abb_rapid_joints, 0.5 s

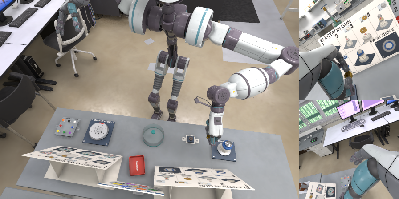R joints 33 124 20 135 -86 82 -17, 507 -363 593, 73 23 -64, 1 -94 -33, 119, tips 21 -14 152, 30 130 154, 6 130 155. L joints 58 87 -48 132 43 -76 79, 561 448 185, 5 3 -100, -88 -47 -6, 7, tips 24 -39 133, 27 -77 134, 9 -56 79. Torso joints 513. Camera 1058 344 1104, -53 -26 -81, -42 91 -2
T_ROB_R: MoveAbsJ [33.4,123.9,19.7,135.1,-86.2,81.6,-17.1], vmax, fine, tool0;
T_ROB_R: g_MoveTo 119.0;
T_ROB_R: Set_thumb [21.3,-13.6,151.9];
T_ROB_R: Set_index [29.9,129.6,153.6];
T_ROB_R: Set_middle [5.8,130.2,154.5];
T_ROB_L: MoveAbsJ [58.4,86.6,-48.2,131.7,43.3,-75.5,78.8], vmax, fine, tool0;
T_ROB_L: g_MoveTo 6.7;
T_ROB_L: Set_thumb [24.3,-39.5,132.6];
T_ROB_L: Set_index [26.8,-77.2,134.3];
T_ROB_L: Set_middle [8.6,-56.0,78.8];
Set_torso [513.3];

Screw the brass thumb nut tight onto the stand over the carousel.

T_ROB_R: MoveAbsJ [33.4,123.8,19.6,135.1,-86.3,81.5,-17.1], vmax, fine, tool0;
T_ROB_R: Set_thumb [21.2,-13.5,151.9];
T_ROB_R: Set_middle [5.7,130.2,154.5];
T_ROB_L: MoveAbsJ [64.9,68.5,-51.9,132.8,37.5,-90.7,78.9], vmax, fine, tool0;
T_ROB_L: g_MoveTo 0.0;
T_ROB_L: Set_thumb [25.2,-48.6,129.0];
T_ROB_L: Set_index [28.4,-67.9,130.1];
T_ROB_L: Set_middle [8.7,-56.1,78.8];
